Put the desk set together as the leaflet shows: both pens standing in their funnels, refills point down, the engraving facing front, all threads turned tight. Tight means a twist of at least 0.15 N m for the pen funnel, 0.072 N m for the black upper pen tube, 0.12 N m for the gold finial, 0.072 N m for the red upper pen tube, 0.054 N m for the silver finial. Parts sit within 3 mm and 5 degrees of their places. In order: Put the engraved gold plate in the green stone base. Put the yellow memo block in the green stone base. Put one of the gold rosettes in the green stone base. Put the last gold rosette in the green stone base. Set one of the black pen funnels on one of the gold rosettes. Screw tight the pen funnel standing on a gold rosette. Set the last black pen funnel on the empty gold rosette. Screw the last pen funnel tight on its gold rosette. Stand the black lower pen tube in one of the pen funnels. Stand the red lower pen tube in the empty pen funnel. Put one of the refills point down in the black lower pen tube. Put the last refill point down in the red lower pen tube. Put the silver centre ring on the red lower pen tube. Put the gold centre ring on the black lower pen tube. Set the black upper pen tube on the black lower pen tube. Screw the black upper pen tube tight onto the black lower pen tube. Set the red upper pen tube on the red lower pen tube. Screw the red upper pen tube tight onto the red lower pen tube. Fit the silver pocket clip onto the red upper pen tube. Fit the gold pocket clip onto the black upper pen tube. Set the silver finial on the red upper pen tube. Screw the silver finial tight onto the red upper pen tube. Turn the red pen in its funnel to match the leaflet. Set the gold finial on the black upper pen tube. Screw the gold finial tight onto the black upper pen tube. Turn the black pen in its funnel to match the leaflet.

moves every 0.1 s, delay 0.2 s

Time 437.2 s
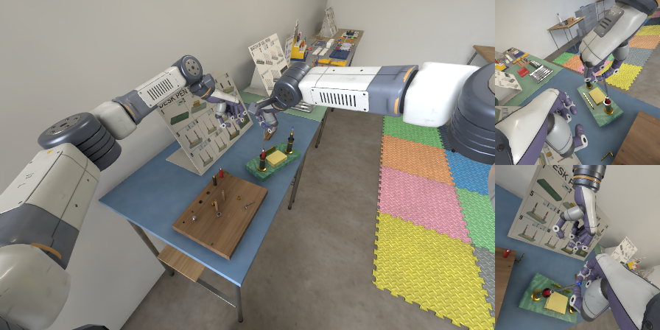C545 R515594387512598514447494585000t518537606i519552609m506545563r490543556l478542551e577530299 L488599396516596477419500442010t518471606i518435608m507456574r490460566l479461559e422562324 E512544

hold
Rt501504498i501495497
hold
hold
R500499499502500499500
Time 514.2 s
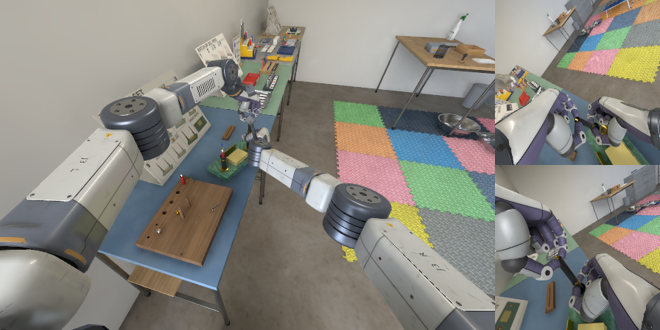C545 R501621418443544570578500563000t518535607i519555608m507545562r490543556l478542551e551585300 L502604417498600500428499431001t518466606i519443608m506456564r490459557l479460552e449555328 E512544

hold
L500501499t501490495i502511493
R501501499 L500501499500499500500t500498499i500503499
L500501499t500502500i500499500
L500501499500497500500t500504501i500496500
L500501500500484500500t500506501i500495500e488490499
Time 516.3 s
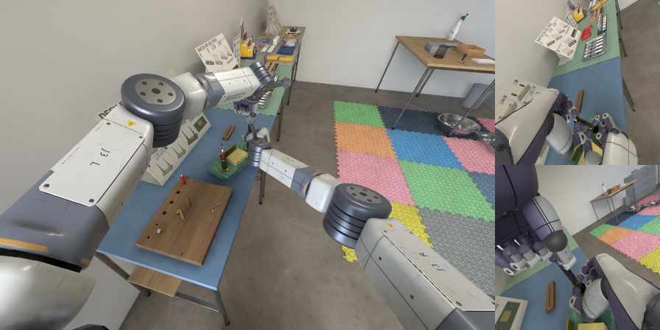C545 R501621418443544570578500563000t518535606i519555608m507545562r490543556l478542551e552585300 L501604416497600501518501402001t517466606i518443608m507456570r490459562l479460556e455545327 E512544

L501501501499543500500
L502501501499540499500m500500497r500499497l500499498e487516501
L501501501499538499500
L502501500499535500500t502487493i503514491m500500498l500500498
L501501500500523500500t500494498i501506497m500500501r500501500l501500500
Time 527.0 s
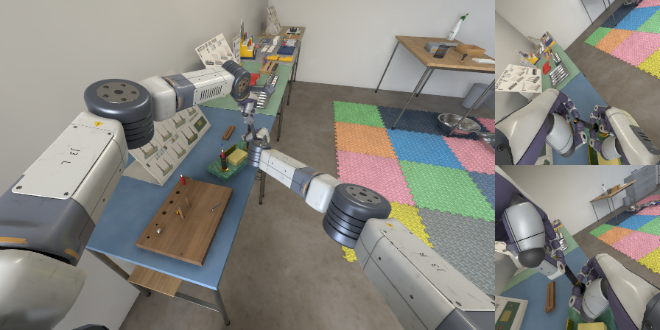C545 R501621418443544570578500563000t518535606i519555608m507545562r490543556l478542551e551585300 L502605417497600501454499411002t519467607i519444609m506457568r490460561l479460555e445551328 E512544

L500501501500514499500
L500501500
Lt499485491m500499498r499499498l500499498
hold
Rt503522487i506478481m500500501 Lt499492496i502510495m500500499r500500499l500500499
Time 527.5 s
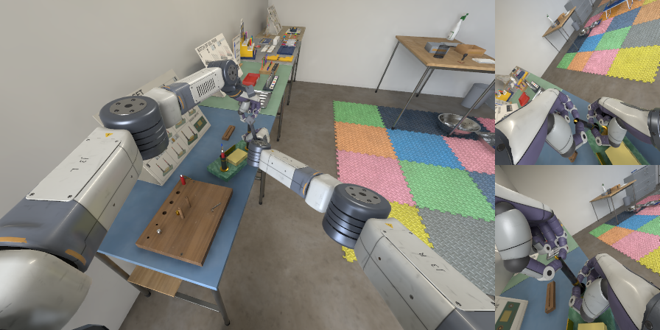C545 R501621418443544570578500563000t518535606i519555608m507545562r490543556l478542551e551585300 L502605417498600501428499431002t519467607i518444609m506457565r490459558l479460553e449555328 E512544

Rt503526484i506476478 Lt501500500i500501500m500501501r501501501l500501501
L499501500499499500500t500502500i500498500
Ri507476477 Lt500505500i499496500r500500501
Ri506475477 L500501501500491500500t499507500i499491499m500500503r500500502l501500502
L500501500501477500500t498505500i499492499m500500506r499500504l500500502e485487501
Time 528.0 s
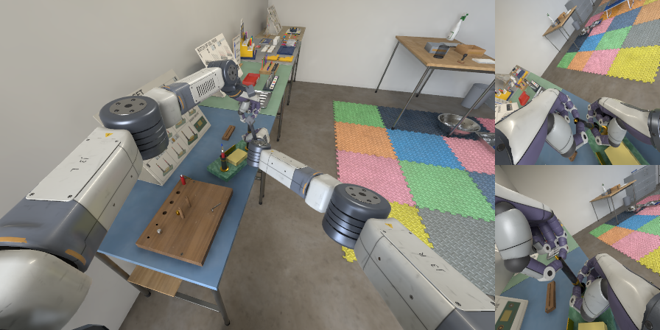C545 R501621418443544570578500563000t518536606i519556608m507545563r490543556l478542551e551585300 L502605417498600500429499430005t520469607i518443609m506457565r491460557l478460552e449555328 E512544

L500499499501468500500t498499500i499495499m500500506r500501504l501501505
L500499499501463500500t499496499i500499499m500500506r500500506l500501504
L501500500501461500500i500501500m500499504r500500504l500501504
L501500499501458500500r500499503l500500502
L500499499501455499500i500501500r499500502l500500502e534489497
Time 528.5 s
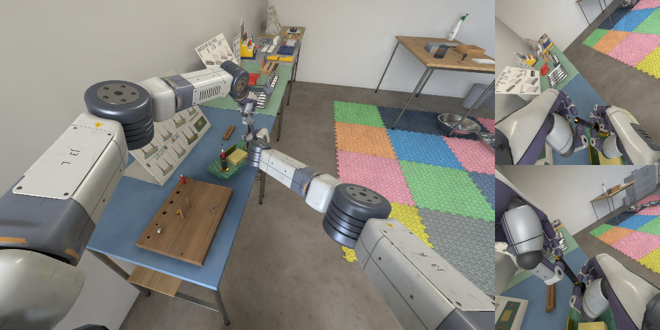C545 R501621418443544570578500563000t518536606i519556608m507545563r490543556l478542551e552585300 L501605417497600500478500402009t518470606i518435608m506457573r491460564l478461558e447547328 E512544

L501499499501457500500t499500500
L501499500501462500500r500500501
L501500499501466500500
L501500499500478500500
L501501498499491500500t500499500
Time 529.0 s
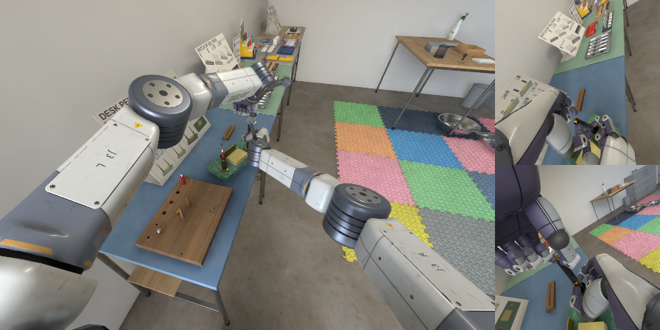C545 R501621418443544570578500563000t518536606i519556608m507545563r490543556l478542551e551585300 L501605417498600501550502413009t517470606i518436608m507456574r490460566l478461560e467548325 E512544

hold
hold
hold
L501500499501500501500t500497500i500504500
L501500498t500495500i500505500
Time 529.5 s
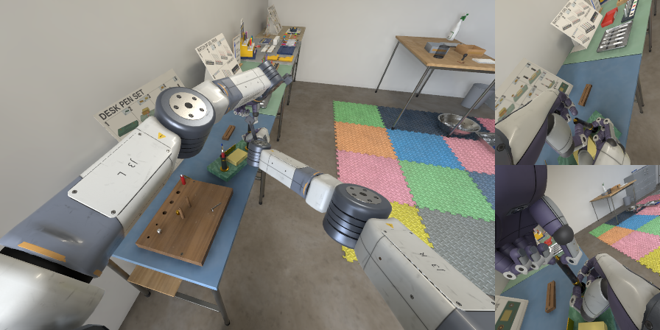C545 R501621418443544570578500563000t518536606i519556608m507545563r490543556l478542551e552585300 L501605416498600500556501417009t517470606i518436608m507456574r490460566l478461560e472550324 E512544

L500500499501500500500t500496500
Lt500498500i501505500
Lt500503500i501505500
L501500500t500502499i500501499
Lt501491494i501509494m500500499r500500499l501500499
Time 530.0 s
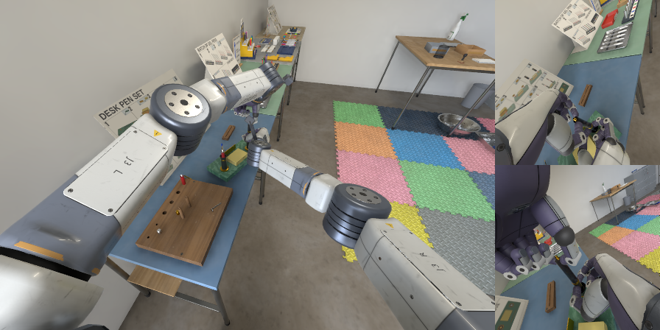C545 R501621418443544570578500563000t517536606i519556608m507545563r490543556l478542551e551585300 L501605416498600502556503417003t517467607i519442609m507456574r490460566l478461560e470549325 E512544

Lt503479488i504516488m500500497r500500497l501500497
Lt504474484i506522483
Lt503477486i505521484m500500497r500500497
L500500500500502500500t503479488i505520486m500500497r500500497l501499497
L500500501500516500500t502484491i504517489m500500497
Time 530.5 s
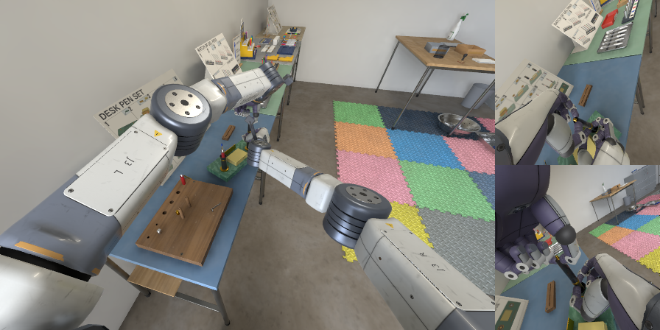C545 R501621418443544570578500563000t518536606i519556608m507545563r490543556l478542551e552585300 L501605416498600502556503417002t518466606i518443608m507456571r490460563l479461557e471549325 E512544

L500501501499530501500t502488494i503513492m500500497r500500497
L500501500499534501500t502486492i503515490m500500497r500500497l500500498
L500501500499531500500t502483490i504518488m500500497l500500498
L501501501499530500500t502480488i505520486m500500497r499499497l500500498
L501501501499529500500t503478486i505522484m500500497l500499498
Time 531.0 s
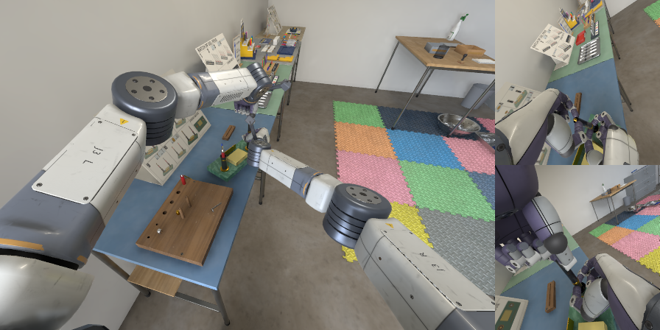C545 R501621418443544570578500563000t518536606i519556608m507545563r490543556l478542551e552585300 L501605416497600502514502401001t518466606i519443608m507456566r491460559l479460553e453545327 E512544

L500501501500522500500t503476483i506524481m500499498
L500501500500514500500t503474482i506524480m500499498r500499499l500499499
L501501500499511500500r500499499e495502500
L501501501499510499500t503475483l500499499
L500501501500509500500t503478485i505522483r500499499
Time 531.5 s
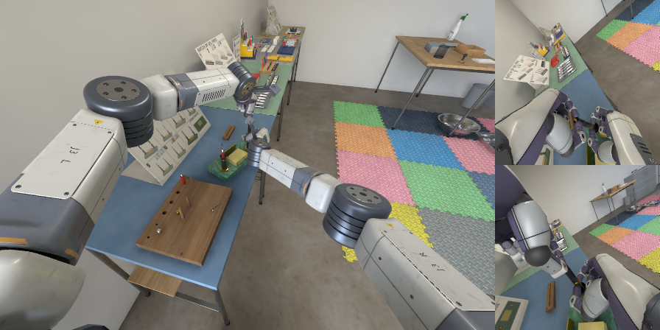C545 R501621418443544570578500563000t518536606i519556608m507545563r490543556l478542551e551585300 L502605416497600502477501403002t517465606i518443608m507455563r490459557l478459551e445547328 E512544

L500501500500510500500t503482488i504519486r500499499
L500501500499516500500t503480487i504520485r500498499
L501501500499523500500t504478485i505522483
L501501500499528500500t503480487i504520485
L501501500499529501500t504478486i505522483
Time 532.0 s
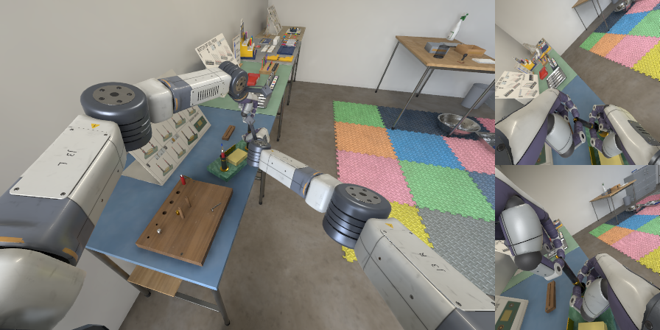C545 R501621418443544570578500563000t518536606i519556608m507545563r490543556l478542551e551585300 L502605416498600502451500413002t517465606i519443608m507455562r490457555l478458550e443551328 E512544

L501501500500520500500t502480487i504520485
Lt502483489i504518487
Lt502480487i505520485
Lt502478486i505522483
Rt505524485 Lt502482489i504518487
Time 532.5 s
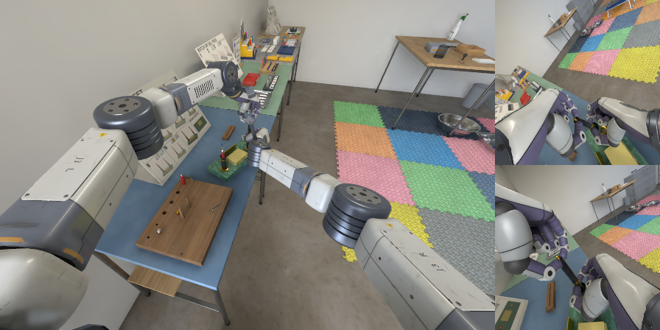C545 R501621418443544570578500563000t518536606i519556608m507545563r490543556l478542551e552585300 L502605416498600502429500430002t518466606i518443608m507455562r490456555l478458550e446555328 E512544

Lt501492496i502508495
L501501500500499501500t500501500i500499500
Lt500503500i499497500
Lt500505501i499495500
L500500501500499500500t500506502i499493500m500501504r500502504l500502503
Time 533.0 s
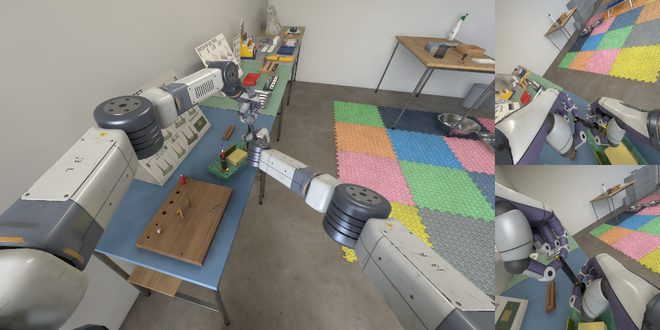C545 R501621418443544570578500563000t518536606i519556608m507545563r490543556l478542551e551585300 L502605416497600502429499429004t518467606i518442608m507455562r490456555l478458550e446555328 E512544

L500499501500498500500t500503500i500496500m500501506r500501503l500501503
L500499500500487500500t500500499m500500507r500502506l501502506e492491499
L499500500501473499500m500500506r500501503l501501503
L499500500501465499500i500500499m500500506r500503504l501502503
L500500499501461499500r500502504l500501503e507480499
